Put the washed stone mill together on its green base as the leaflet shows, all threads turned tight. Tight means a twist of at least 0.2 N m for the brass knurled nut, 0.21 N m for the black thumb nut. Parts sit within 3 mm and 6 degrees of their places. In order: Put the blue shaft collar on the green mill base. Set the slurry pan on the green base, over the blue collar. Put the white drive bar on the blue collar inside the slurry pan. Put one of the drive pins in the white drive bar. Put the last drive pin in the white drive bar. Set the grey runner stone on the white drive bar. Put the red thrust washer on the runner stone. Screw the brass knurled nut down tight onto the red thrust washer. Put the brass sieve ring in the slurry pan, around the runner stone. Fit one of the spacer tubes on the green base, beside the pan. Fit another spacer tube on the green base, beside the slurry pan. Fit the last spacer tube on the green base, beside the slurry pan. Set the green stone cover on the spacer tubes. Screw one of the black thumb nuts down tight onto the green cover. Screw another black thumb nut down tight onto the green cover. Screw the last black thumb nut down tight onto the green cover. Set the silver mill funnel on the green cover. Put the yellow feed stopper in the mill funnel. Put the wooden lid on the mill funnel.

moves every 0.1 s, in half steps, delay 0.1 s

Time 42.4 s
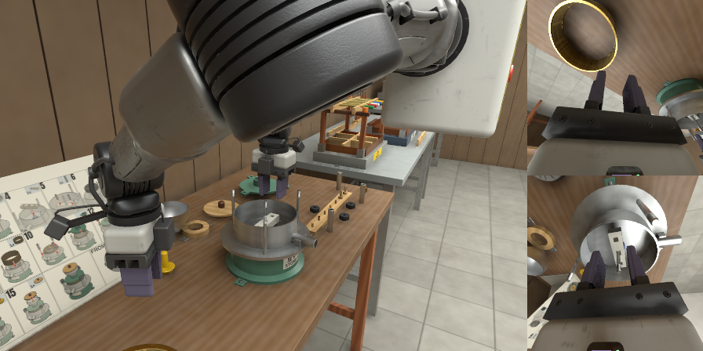C520 R504579451499600500587501450034e533514526 L455579358500600500501500600030e501494303

R520498567500496500500
R528506588500494500500
R538514596500492500500
R543518597500492500500
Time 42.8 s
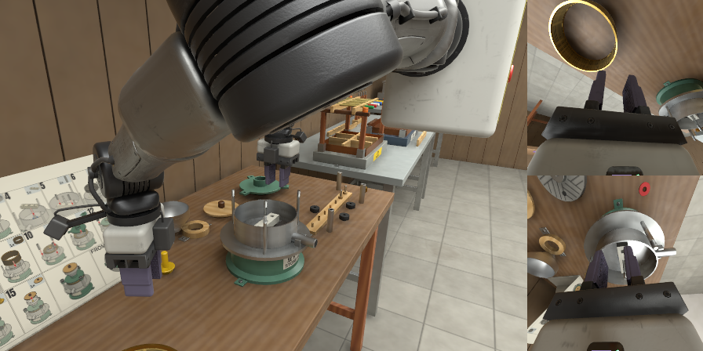C520 R509578466500600500588501453028e543511541 L455579358500600500501500600030e501494303

R546520595500492500500
R550522594500492498500
R554524591500492498500e577488566
R557524588500492500500
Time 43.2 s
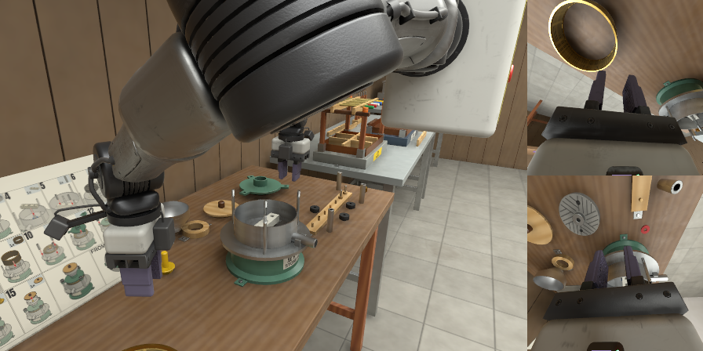C520 R520583487500600500591500459028e559510557 L455579358500600500501500600030e501494303

R559524586502492500500
R564526585502494500500
R568528582500494500500
R570530580500492500500e594492538
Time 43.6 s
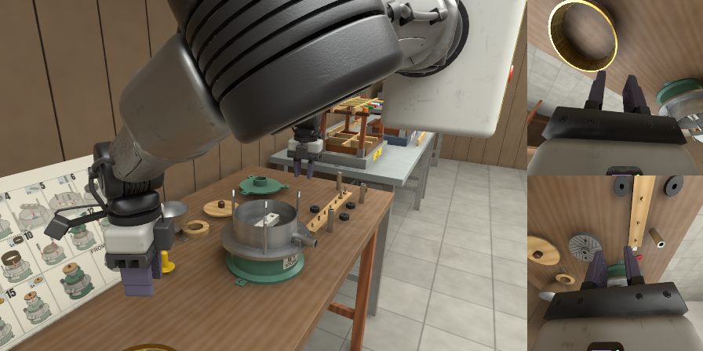C520 R533588505500600500593501463028e579509568 L455579358500600500501500600030e501494303

R571530575500492500500e592488532
R572530573500494500500
R576532570500494500500
R579534565500492498500
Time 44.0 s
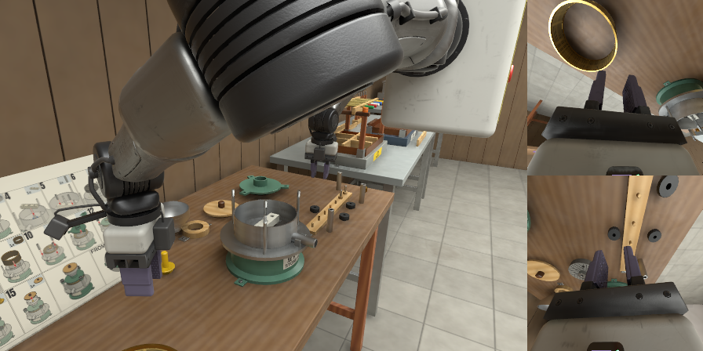C520 R550596523499600500595500469028e599507573 L455579358500600500501500600030e501494303

R577534558500492498500e597506506
R569534549502494500500e590510502
R552528534e559506498
R528518519500498500500
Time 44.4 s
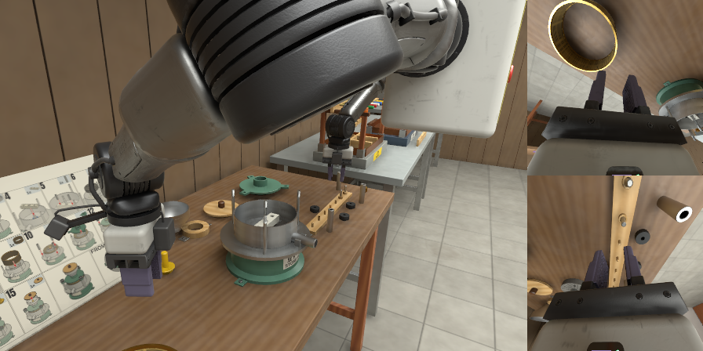C520 R564602533500600500596500473028e617508574 L455579358501600500501500600030e501494303

R510512508
R505508503
R502506502
hold
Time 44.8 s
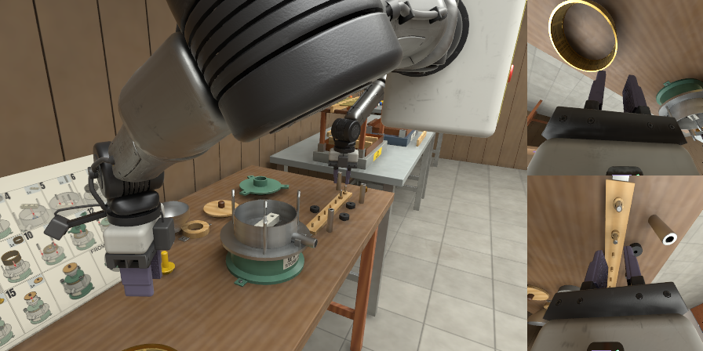C520 R567604535500600500597500474028e618508574 L455579358500600500501500600030e501494303

hold
R500500500
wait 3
R499510496
R500522492
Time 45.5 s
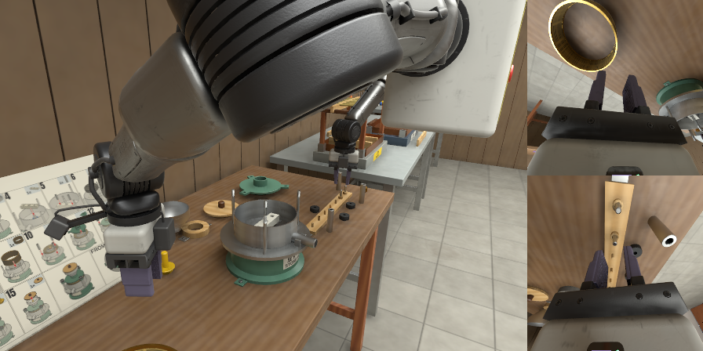C520 R567605535500600500597500474028e618509574 L455579358500600500501500600030e501494303

R500532490
R499536494500500500472
R499534496
R500526498
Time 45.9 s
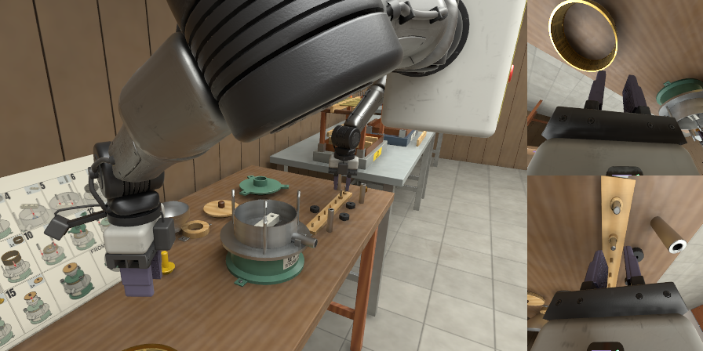C520 R567612533500600500597500474028e614513573 L455579358500600500501500600030e501494303

R500514500
hold
hold
R500500500
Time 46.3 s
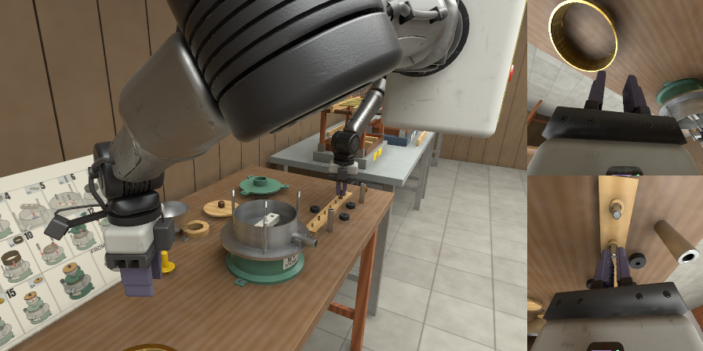C520 R567615533500600500597500474007e614514573 L455579358500600500501500600030e501494303

hold
hold
R500484500
R498466498
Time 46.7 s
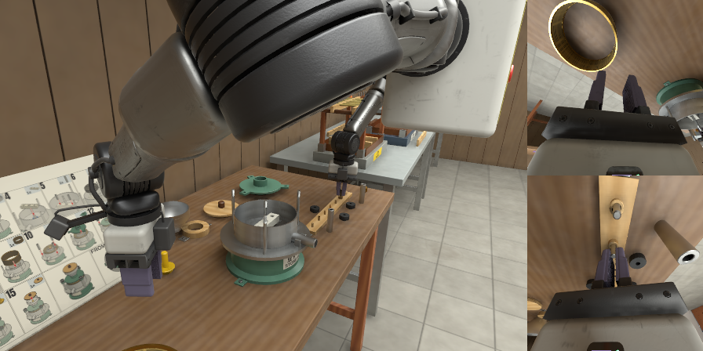C520 R567613533500600500597500474007e614514573 L455579358500600500501500600030e501494303

R489446494500494500500
R477436486500486500500
R458436474500476500500e467472507
R443444463500468500500e440478504
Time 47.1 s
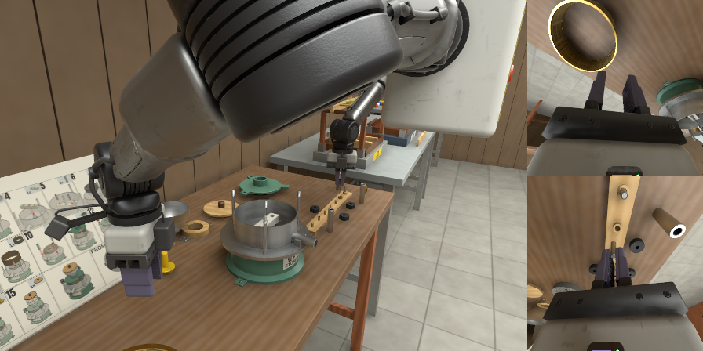C520 R562601530500600500599500484007e613508574 L455579358501600500501500600030e501494303

R438454456500464500500e424484499
R441464451500464500500
R445470450500462500500
R447472450500464500500
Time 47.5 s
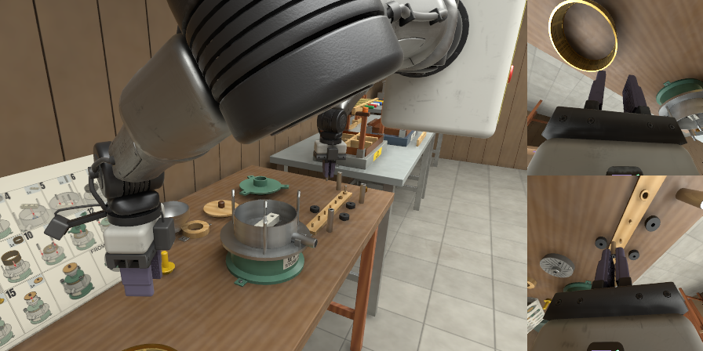C520 R549592520500600500599500511007e596506573 L455579358500600500501500600030e501494303

R447474450500464500500
R449478449500464500500
R450480447500464500500
R452480445500462500500e421486471
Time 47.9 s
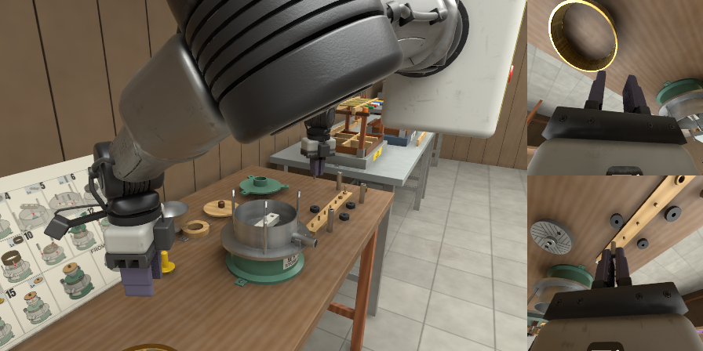C520 R538587509500600500593500537007e580504569 L455579358500600500501500600030e501494303

R454480444500462500500e422482469
R456482444498464500500
R460482443498464500500
R459484441500464500500
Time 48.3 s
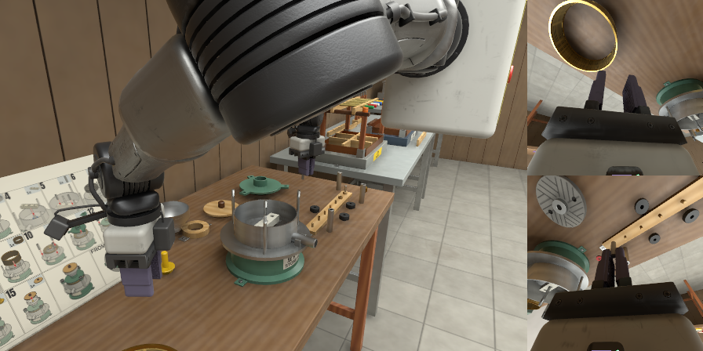C520 R528583497500600500579500561007e564501562 L455579358500600500501500600030e501495303

R459486439500464500500
R461486439500462500500
R465486438500462500500
R466486435500464500500
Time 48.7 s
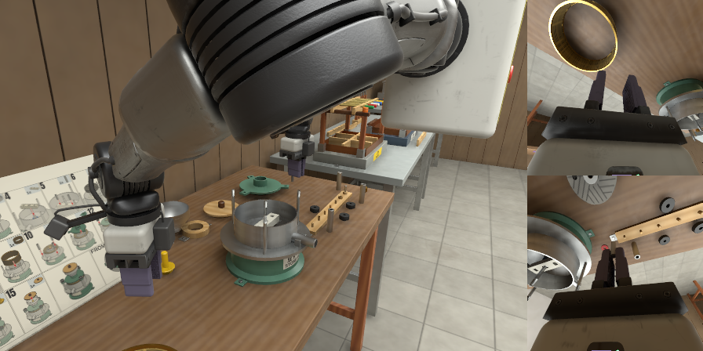C520 R520580484500600500559500581007e550500552 L455579358500600500501500600030e501494303

R466488435500464500500
R468490435500464500500
R470492433500462500500
R471492430500462502500e453494440
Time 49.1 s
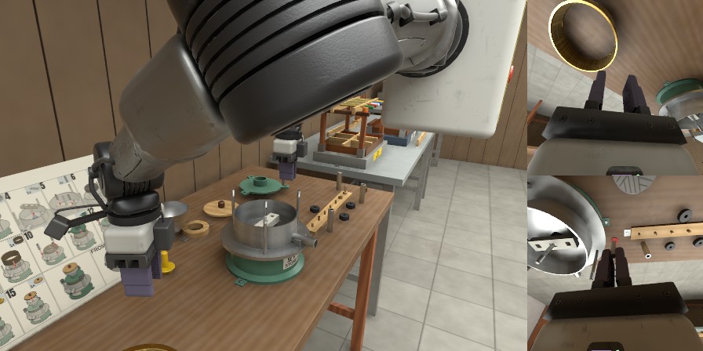C520 R513578470501600501534499594007e539499540 L455579359500600500501500600030e501494303

R475494430498464500500e457494439
R478498431498464500500
R480504435500466500500
R486510442500472500500
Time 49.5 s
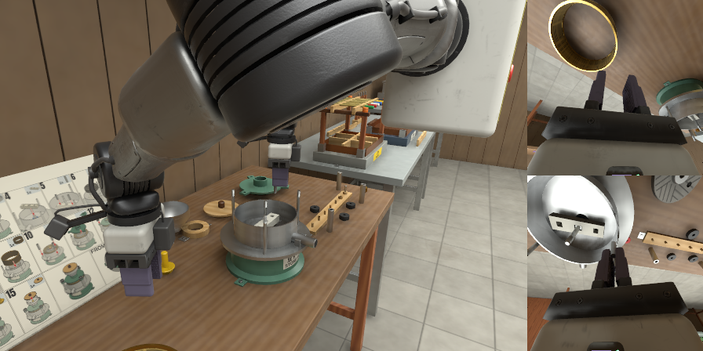C520 R508578455500600500508500600007e530499526 L455579359500600500501500600030e501494303

R493524465500484500500
R497534486
R500534500
R500530502
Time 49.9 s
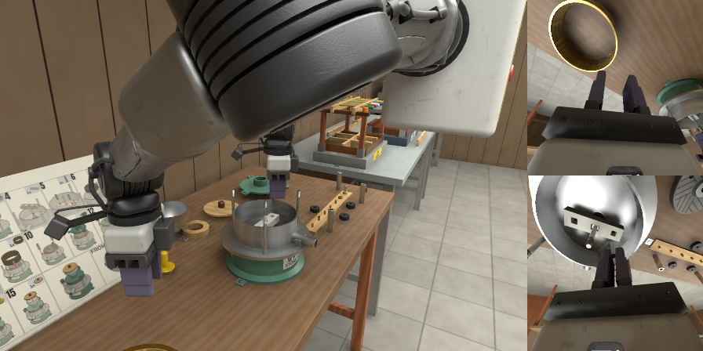C520 R507584450501600500501500600007e528504521 L455579359500600500501500600030e501494303

R500520500
R500512500
R500506500
R500502500500498500500
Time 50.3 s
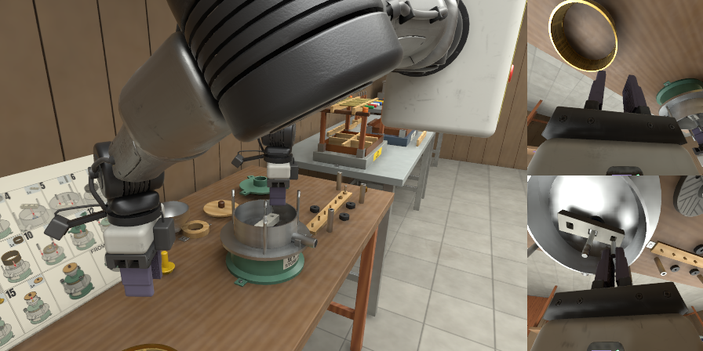C520 R507587450500600500501500600007e528506521 L455579358500600500501500600030e501494303

hold
R500500500
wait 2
R500504500
R500508500
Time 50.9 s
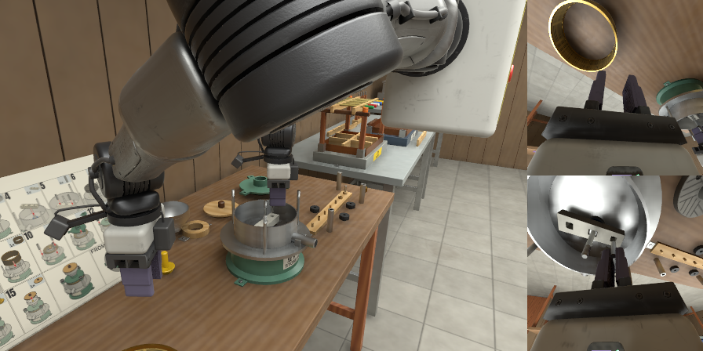C520 R507588450500600500500500600007e528506521 L455579358500600500501500600030e501494303

R500512500
R500512500
R500510500
R500510498
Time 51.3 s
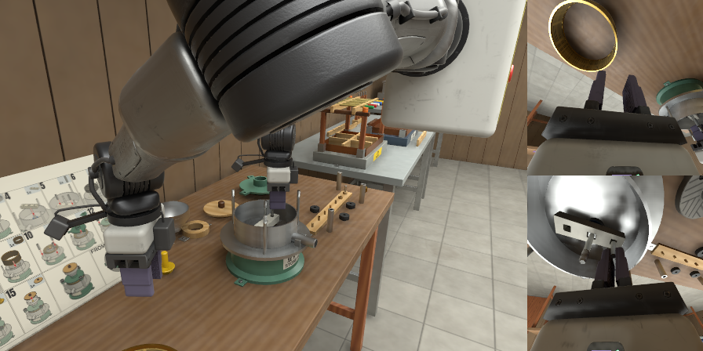C520 R507590450500600500500500600007e528508520 L455579358500600500501500600030e501494303

hold
R500502500
hold
hold
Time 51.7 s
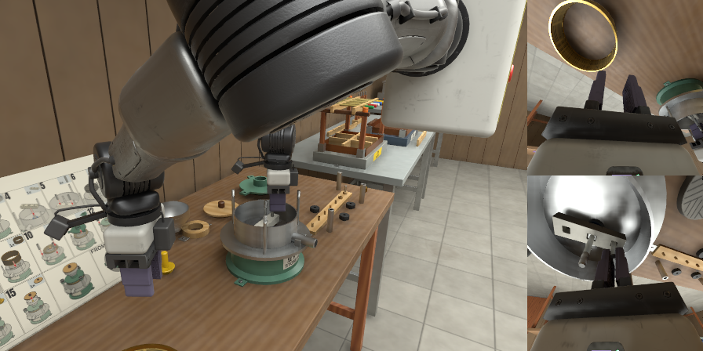C520 R507591450500600500500500600007e528508520 L455579358500600500501500600030e501494303

R500508500
R500514500
R502512500
hold
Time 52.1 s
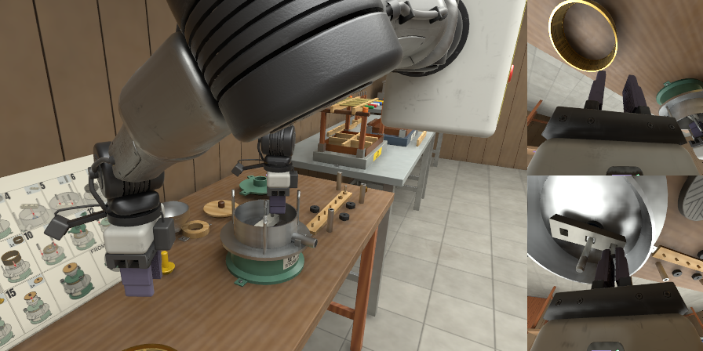C520 R507593450500600500500500600007e529510520 L455579358500600500501500600030e501494303

hold
hold
R500500500500502500513
hold
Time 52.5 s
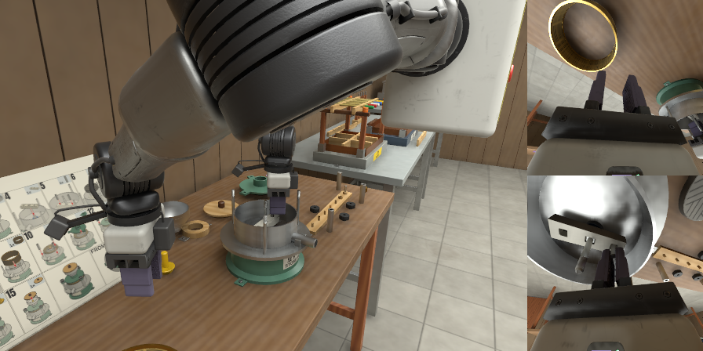C520 R507593450500600500501500600007e529510520 L455579358500600500501500600030e501494303

R500500500500500500500
hold
hold
hold
R500484500
